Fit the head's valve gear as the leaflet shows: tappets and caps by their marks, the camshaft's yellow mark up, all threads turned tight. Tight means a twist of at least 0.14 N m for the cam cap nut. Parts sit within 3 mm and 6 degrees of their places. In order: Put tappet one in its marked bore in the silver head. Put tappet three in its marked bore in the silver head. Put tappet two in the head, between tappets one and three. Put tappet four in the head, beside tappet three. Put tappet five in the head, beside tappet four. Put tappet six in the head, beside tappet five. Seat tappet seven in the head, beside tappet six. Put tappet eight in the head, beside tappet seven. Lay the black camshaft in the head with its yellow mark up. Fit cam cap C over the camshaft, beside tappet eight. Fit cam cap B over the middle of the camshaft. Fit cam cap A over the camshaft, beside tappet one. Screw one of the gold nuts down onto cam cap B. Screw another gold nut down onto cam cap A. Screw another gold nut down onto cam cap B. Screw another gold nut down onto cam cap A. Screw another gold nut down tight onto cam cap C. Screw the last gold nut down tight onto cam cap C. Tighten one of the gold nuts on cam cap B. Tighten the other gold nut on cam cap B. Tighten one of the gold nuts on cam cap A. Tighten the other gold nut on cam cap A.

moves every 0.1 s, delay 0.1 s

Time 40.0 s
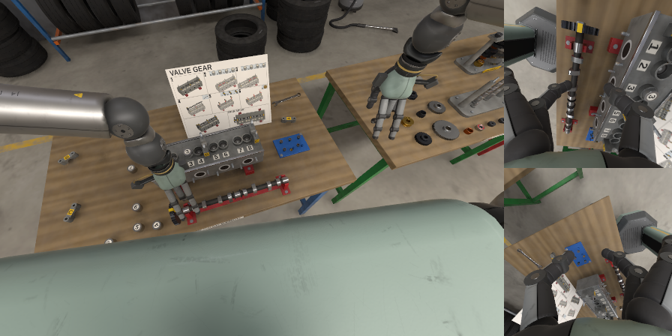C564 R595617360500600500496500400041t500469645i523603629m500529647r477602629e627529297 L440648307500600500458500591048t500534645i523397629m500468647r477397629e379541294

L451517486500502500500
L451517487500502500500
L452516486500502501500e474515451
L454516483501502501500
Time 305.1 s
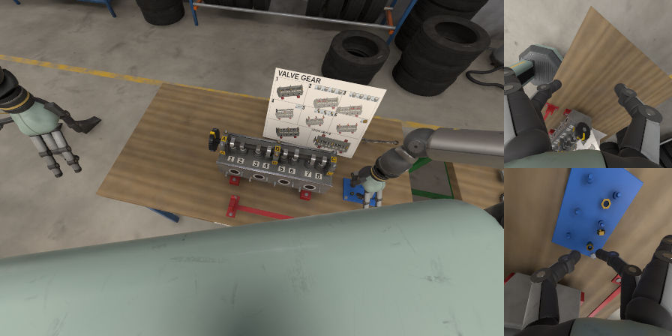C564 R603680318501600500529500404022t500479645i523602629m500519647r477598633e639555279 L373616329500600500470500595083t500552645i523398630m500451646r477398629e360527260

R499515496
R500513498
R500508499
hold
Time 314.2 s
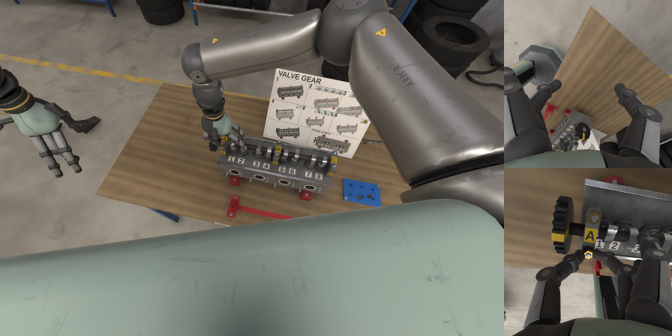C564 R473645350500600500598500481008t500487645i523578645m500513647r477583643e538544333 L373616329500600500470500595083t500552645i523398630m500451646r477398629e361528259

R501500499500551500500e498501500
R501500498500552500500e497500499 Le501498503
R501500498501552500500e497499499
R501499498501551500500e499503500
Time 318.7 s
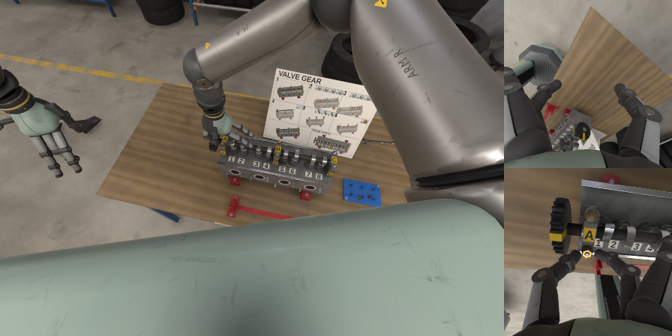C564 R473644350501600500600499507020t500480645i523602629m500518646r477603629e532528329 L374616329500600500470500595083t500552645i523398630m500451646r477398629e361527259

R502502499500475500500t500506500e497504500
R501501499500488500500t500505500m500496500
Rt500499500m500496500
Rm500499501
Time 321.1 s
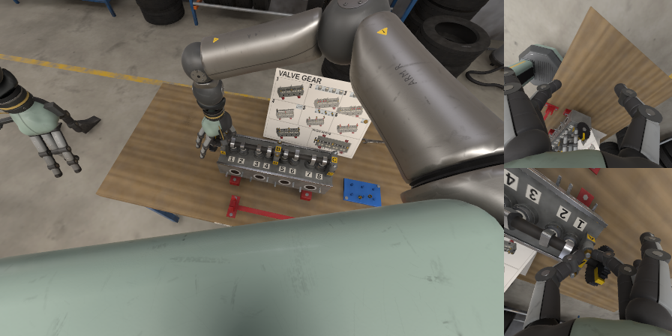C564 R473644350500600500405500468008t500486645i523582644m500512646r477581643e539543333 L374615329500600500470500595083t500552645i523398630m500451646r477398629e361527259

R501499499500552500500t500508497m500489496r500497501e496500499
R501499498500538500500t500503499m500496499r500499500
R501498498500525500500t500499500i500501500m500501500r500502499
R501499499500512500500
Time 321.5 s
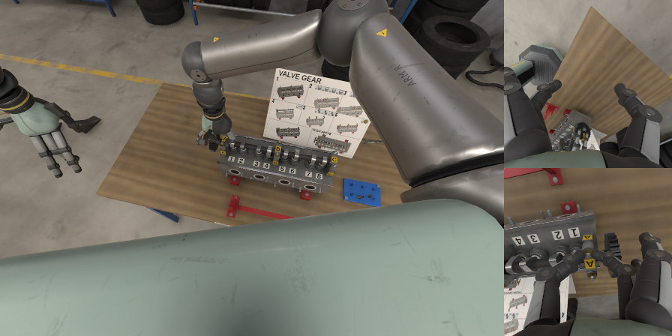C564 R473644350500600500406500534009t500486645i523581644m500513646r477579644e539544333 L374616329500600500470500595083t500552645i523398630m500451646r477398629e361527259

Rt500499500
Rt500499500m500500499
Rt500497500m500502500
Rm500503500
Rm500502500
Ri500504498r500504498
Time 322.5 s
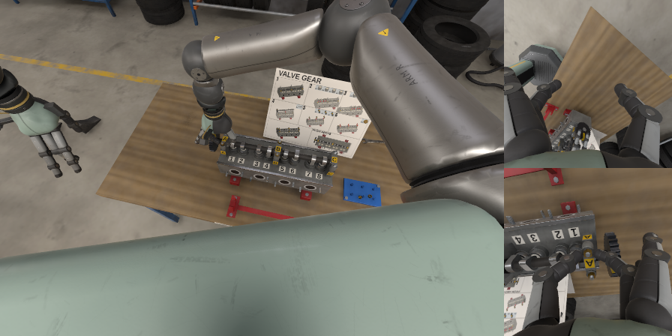C564 R473644350500600500402500522017t500482645i523585642m500516646r477585642e540544333 L374616329500600500470500595083t500552645i523398630m500451646r477398629e361527259

R501499499500446500500i500511492r500512492
R502500499500445500500i500511491r500511492
R502499499500445500500i500509493e492483496
R502499499500444500500i500506495r500507494
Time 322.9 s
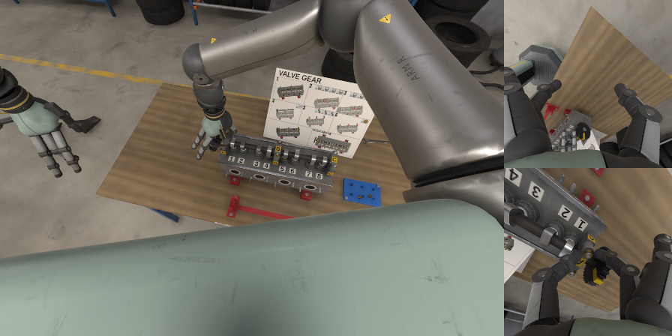C564 R473644349500600500417500445018t500481645i523597633m500517647r477597634e537537332 L374616329500600500470500595083t500552645i523398630m500451646r477398629e361527259

R502499500500444500500i500504497r500504496
R502499499500444500500r500502498e490485494
R501499499500445500500e493491496
R501499499499445500500e495498498
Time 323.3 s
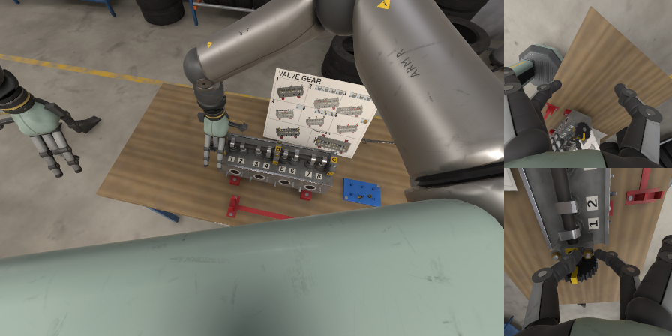C564 R474644350500600501486501401018t500481645i523603629m500517647r477602630e534530330 L374616329500600500470500595083t500552645i523398630m500451646r477398629e361527259

R501499499499445500500e496498498
R502499499500445501500e498499499
R501499499500444501500e499501500
R501499499500445500500e498502500
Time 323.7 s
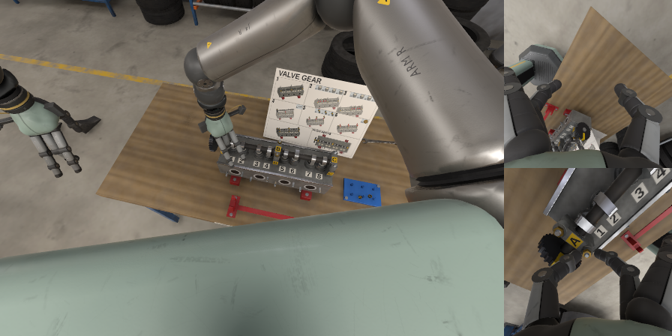C564 R474644349500600500564500423018t500481645i523603629m500517647r477602629e533528329 L374616329500600500470500595083t500552645i523398630m500451646r477398629e361527259

R501500499500445500500e497500499
R501500499500444500500e498502500
R502499499500444500500e498502500
R502499499500447500500t500502500m500498500e499502500
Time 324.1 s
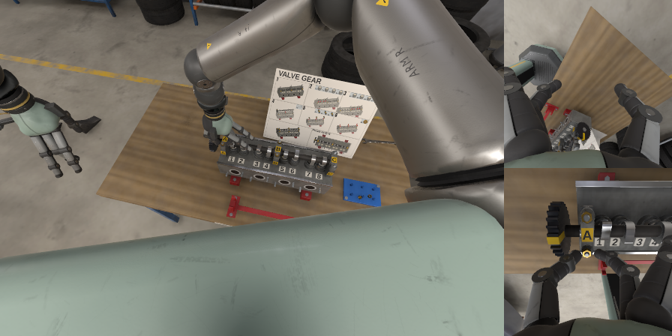C564 R473644350500600500600500496018t500481645i523603629m500517647r477602629e533528329 L374616329500600500470500595083t500552645i523398630m500451646r477398629e361528259

R501500499500460500500t500505500m500494500
R501502499500475500500e499506501
R501501499500488500500t500505500m500494500
Rt500503499i500499501m500496498
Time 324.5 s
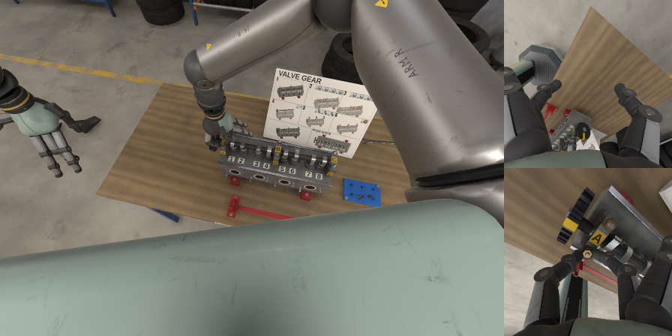C564 R473644350500600500588500547011t500484645i523603629m500513647r477602629e533528329 L374616329500600500470500595083t500552645i523398630m500451646r477398629e361527259

Rt500506497i500495504m500490495r500495504
R501500499500502500500t500510495i500494505m500485492r500494505
R501499499500508500500i500494505m500486493r500494505
R501499499500517501500t500511496i500494505m500485494r500494505
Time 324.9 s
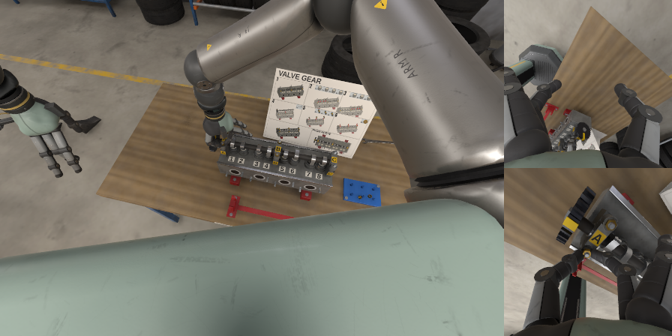C564 R473645350500600500589500545009t500485645i523598633m500512646r477598633e533529330 L374616329500600500470500595083t500552645i523398630m500451646r477398629e361527259

R501499499500533501500i500494505r500494505
R501498499500548500500i500493505r500493505
R501499500501555500500i500493505r500493504
R501499500501556500500
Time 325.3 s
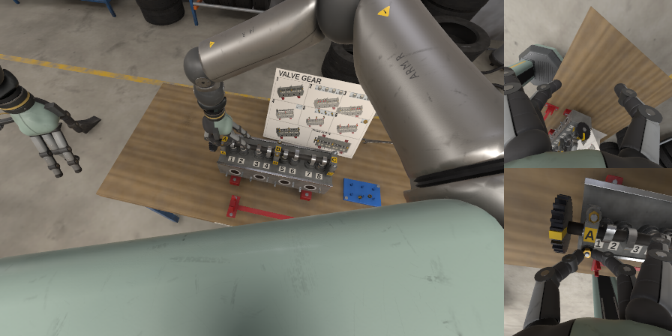C564 R473645349500600500600500492008t500485645i523591638m500512646r477591639e535533331 L374616329500600500470500595083t500552645i523398630m500451646r477398629e361527259

R501499499500556500500i500496503r500495503e504516503
R501499499500556500500i500498501r500493504e503511502
R501499499500556500500
R502499499500556500500i500501499
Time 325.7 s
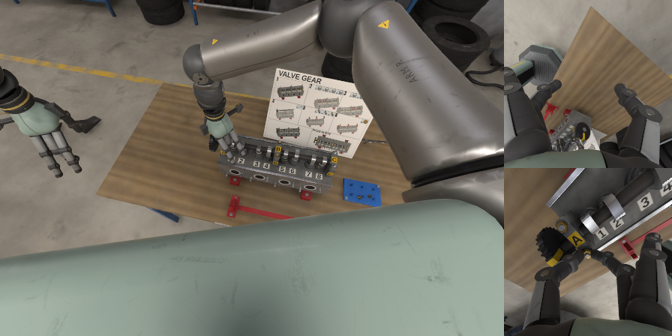C564 R473644350500600500560500420007t500486645i523586642m500511646r477584643e538540333 L374616329500600500470500595083t500552645i523398630m500451646r477398629e361527259

R501499499500555500500e502511502
R502499499501555500500t500511496r500498501e498502499
R502499499501556500500e497498499
R501499499500556500500e496499499
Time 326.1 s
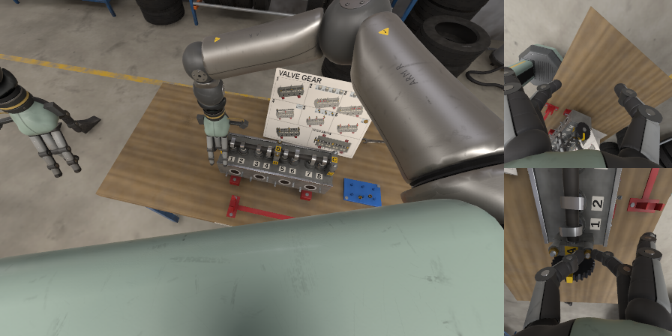C564 R473644350500600501481500402008t500486645i523584643m500511646r477581644e540543333 L373615329500600500470500595083t500552645i523398630m500451646r477398629e361527259

R501499499500556500500e497500500
R502499499500555500500e499504500
R502499499500556500500e499501500
R502499499500556500500e497500499
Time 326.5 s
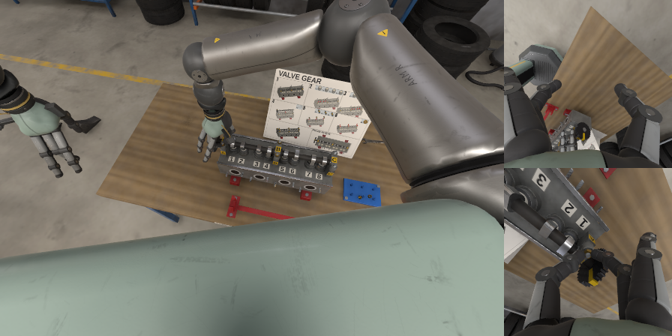C564 R473644350500600500414500448008t500486645i523584643m500512647r477580645e540543333 L374616329500600500470500595083t500552645i523398630m500451646r477398629e361527259

R502500499500556500500e497501498
R502500498500553500500t500507497i500504498m500488495r500499500e499503500
R502499498500540500500t500502499i500501499m500496498
R501499499500525500500t500499500i500499500m500500501r500501500e498504500
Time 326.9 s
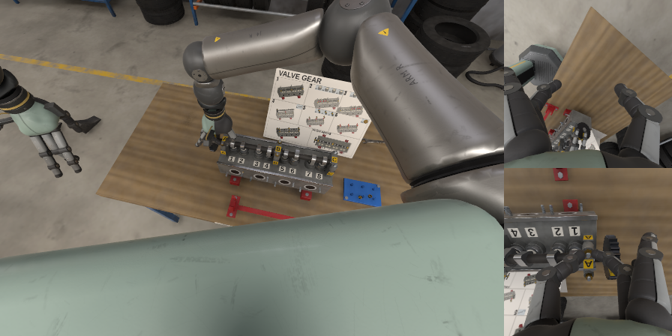C564 R474644350500600500403500525008t500487645i523586642m500512647r477579645e540543333 L374616329500600500470500595083t500552645i523398630m500451646r477398629e361527259

R501500499500512500500i500499501m500501500r500501500
Rt500499500i500497502
Rt500499500m500500499
Rt500496500i500503499m500502499r500504498
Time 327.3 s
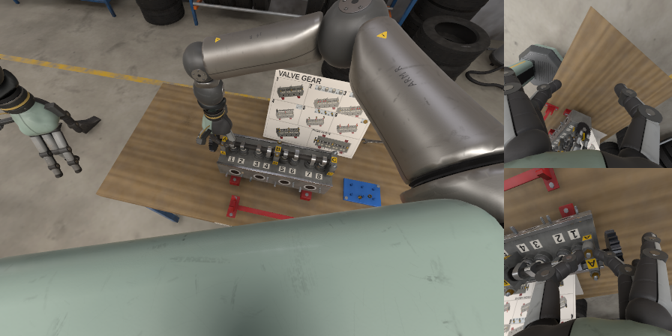C564 R473645350500600500408500540011t500485645i523584643m500515647r477580645e540545333 L374616329500600500470500595083t500552645i523398630m500451646r477398629e361527259

Rt500495500i500505497m500504500
Rm500504500
R502498499501499500500t500498500i500503498r500503498
R502497499501493500500
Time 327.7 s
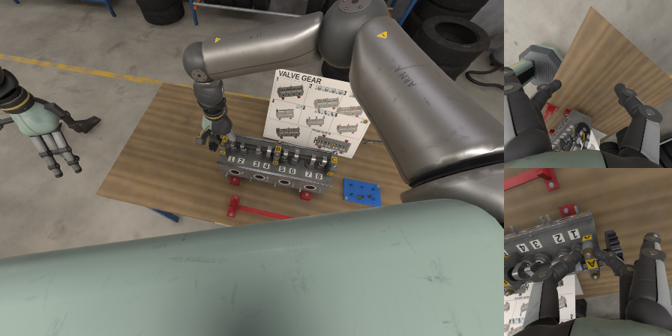C564 R473645350500600500408500540018t500481645i523587641m500517646r477584643e540545333 L373616329500600500470500595083t500552645i523398630m500451646r477398629e361527259

R501496499500483500500i500503498r500503498
R501497499500467500500i500509494m500499500r500510493
R501499499500452500500i500508495m500499500r500513491e494486498
R501499499500446500500i500511491r500513491
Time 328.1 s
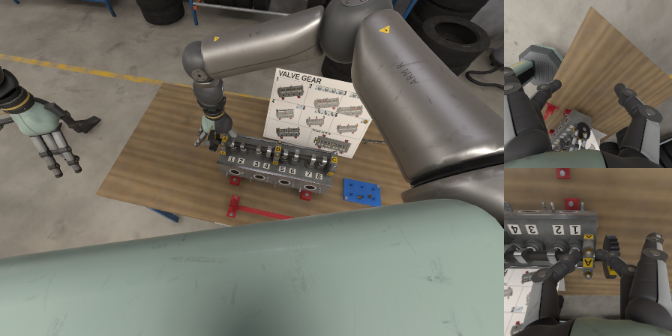C564 R473644350500600501400500504020t500481645i523591639m500518647r477590639e539542333 L373616329500600500470500595083t500552645i523398630m500451646r477398629e361527259

R502499498500445500500r500509493
R502499499499445500500i500508493r500505496e492485496
R502499500500445500500r500502498
R502499499500445500500r500504496e488483494
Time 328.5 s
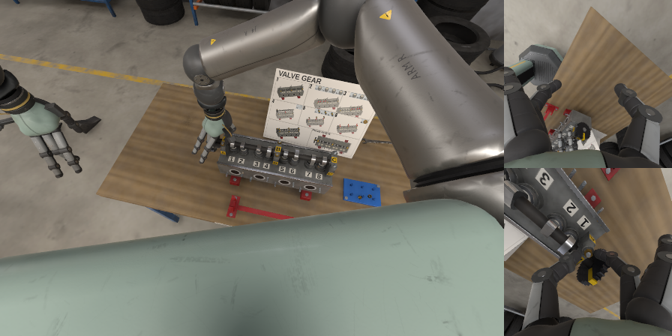C564 R473644350500600500430500429019t500481645i523600631m500518647r477599632e537535332 L373616329500600500470500595083t500552645i523398630m500451646r477398629e361527259

R502499499500445500500
R501499499500445500500e491490495
R501500498500445500500e493497497
R501499499500445500500e497500499
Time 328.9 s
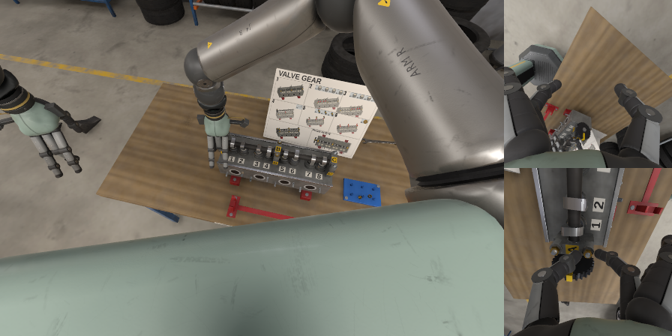C564 R474644350500600501505501400019t500481645i523602629m500518647r477600632e533528330 L374616329500600500470500595083t500552645i523398630m500451646r477398629e361527259

R501499500500445500500e498502500
R502499499499445500500e499505501
R501499499499445500500e498502500
R501499499500445500500e497500499
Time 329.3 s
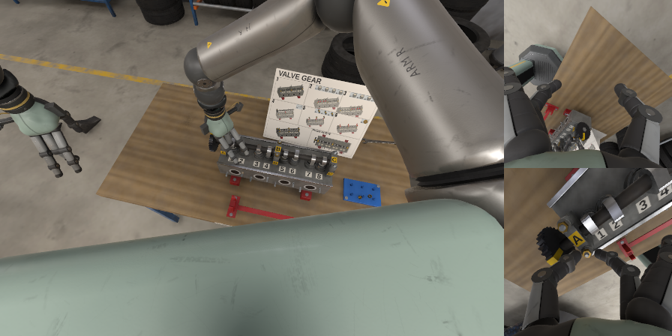C564 R474644350500600500577500436019t500481645i523602629m500518647r477600632e533529329 L374616329500600500470500595083t500552645i523398630m500451646r477398629e361527259

R501499499500445500500e498503500
R501499498500445500500
R502500499500447500500t500502500m500498500r500503497e498499499
R502501499500460500500t500505500m500495500e501507502
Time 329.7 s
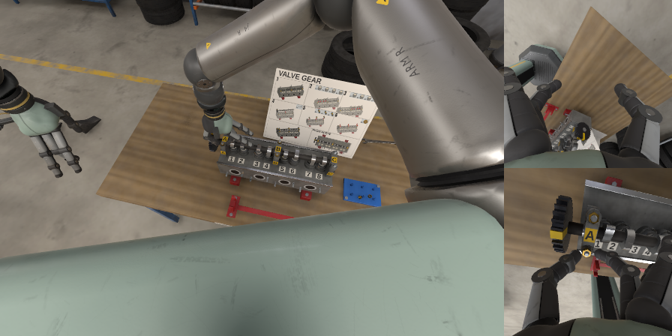C564 R474644350500600501597500523019t500481645i523602629m500517647r477600632e532527329 L374616329500600500470500595083t500552645i523398630m500451646r477398629e361527259

R501502499500476500500m500495500
R501501499500488501500t500505500m500495500r500503497e500505501
Rt500501499m500498499
R502499499500500500500t500504498i500498502m500493497r500502498
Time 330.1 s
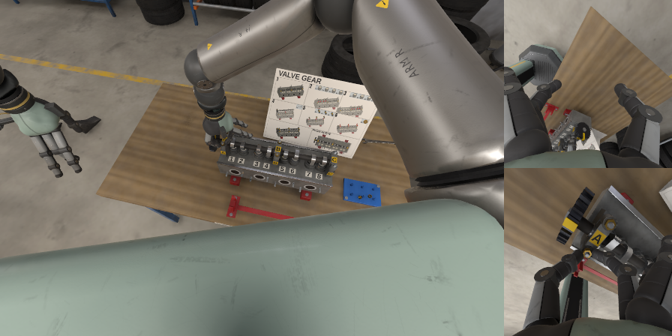C564 R473644350500600501589500545011t500484645i523602629m500513647r477599632e533529330 L374616329500600500470500595083t500552645i523398630m500451646r477398629e361527259

R502499499500502500500t500507497i500494505m500489495r500498502
R501499499500508500500r500495504
R501499499500517500500t500508497i500494505m500490496r500494505
R501499499500533500500t500508497i500494505m500490496r500494504
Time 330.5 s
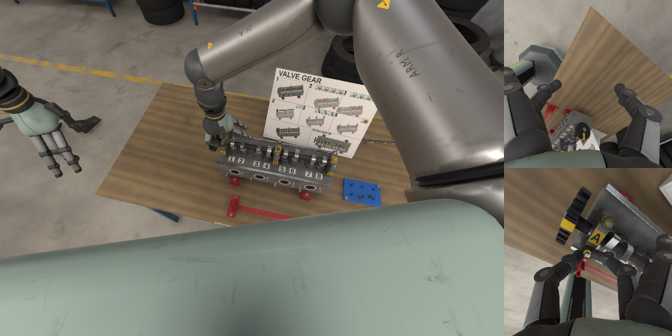C564 R473644350500600500594500533009t500485645i523597634m500512646r477595636e534530330 L374616329500600500470500595083t500552645i523398630m500451646r477398629e361527259

R501499500500548500500i500493505m500489496r500495503
R501499500501554500500t500509497i500493505m500488495r500497502
R501499500501555500500t500510496i500493504m500487494
R501500499500556500500i500493504m500486494r500502499e504515503
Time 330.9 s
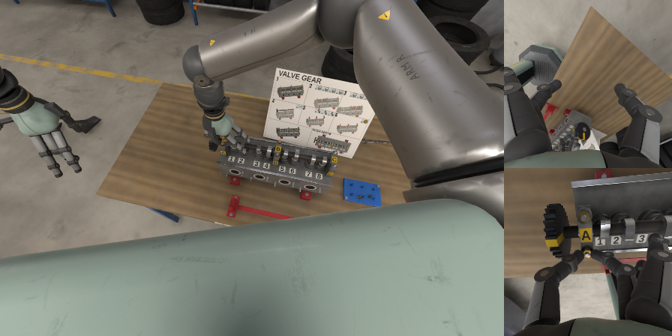C564 R473644350500600500595500469008t500485644i523590639m500511646r477586642e536535332 L374616329500600500470500595083t500552645i523398630m500451646r477398629e361527259

R502500499500556500500t500510496i500494503
R501500499501555500500t500507498i500494503m500490497
R501501499500555500500t500503499i500497501m500498500r500504497e501514501
R501502499500555500500i500502499m500498500r500505496e500511501
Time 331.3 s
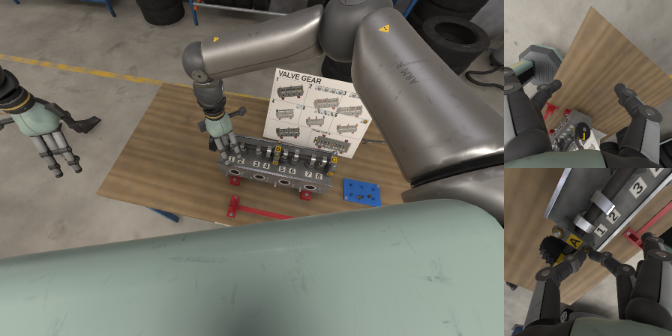C564 R473644350500600501541501409002t500488643i523583643m500508644r477588641e539542333 L373616329500600500470500595083t500552645i523398630m500451646r477398629e361527260

R501502499500555500500i500506497r500506496e498502500
R501502499500555500500i500507496m500497499e498501500
R501502499501555500500i500505497r500506495e498502500
R501502499501555500500m500496499e496500499
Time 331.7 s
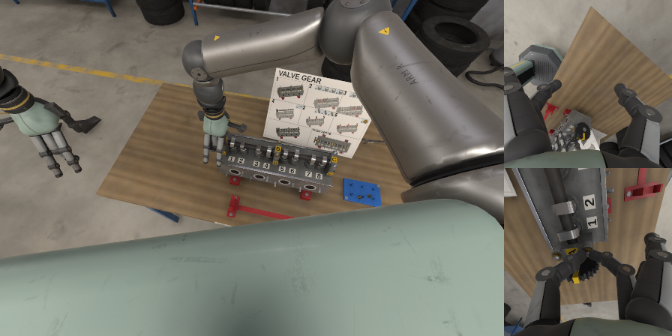C564 R473643350500600500460500409003t500488643i523587640m500509645r477592638e540543334 L373616329500600500470500595083t500552645i523398630m500451646r477398629e361527260

R502502499500555500500i500502499e498502500
R502502499500555500500e497503499
R502502499500555500500e497502499
R502502499500555500500m500495499e498501500
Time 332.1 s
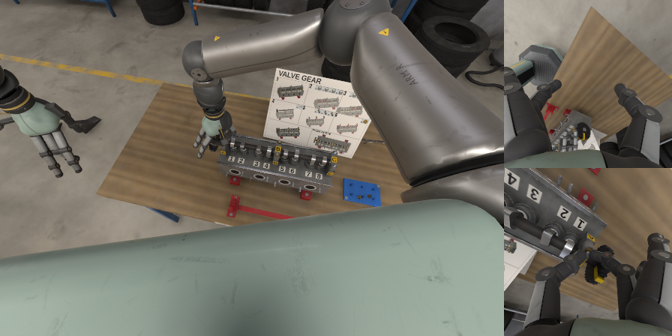C564 R473644350500600500405500468003t500488643i523590639m500509645r477591639e540544334 L374616329500600500470500595083t500552645i523398630m500451646r477398629e361528260

R502502499500552500500i500499500m500496499r500504497e498502500
R502502499500540500500t500501500m500499500r500501499
R502502499500525500500t500499500i500501500m500501500r500501500
R502502499500512500500i500501500
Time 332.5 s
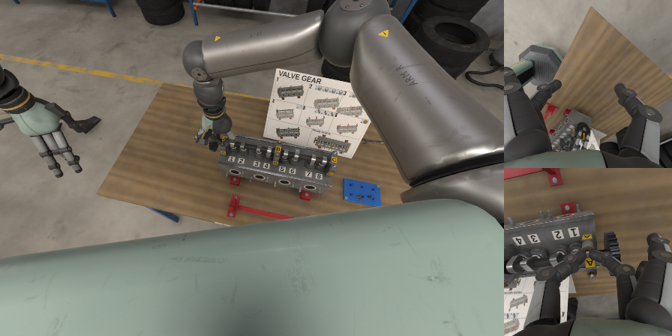C564 R473644350500600500406500534003t500488643i523589639m500509645r477590640e540544334 L374616329500600500470500595083t500552645i523398630m500451646r477398629e361527259

R502502499t500498500m500501500
Rm500502500r500501500
Rt500496500m500504501
Rt500496500m500505501
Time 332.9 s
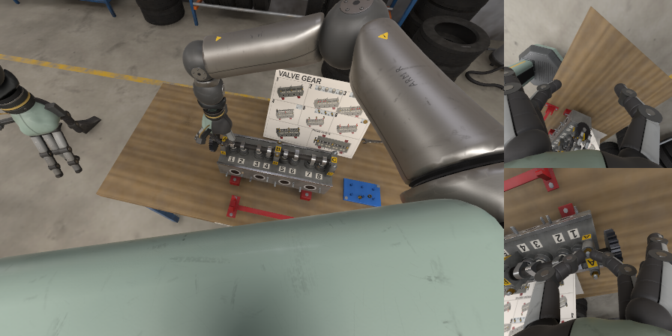C564 R473644350500600500409500541005t500487643i523590639m500510644r477591638e540545334 L374616329500600500470500595083t500552645i523398630m500451646r477398629e361527259

hold
R501500498500498500500t500499500m500503501
R501499498500492500500
R501498498500483500500t500501500e494492498
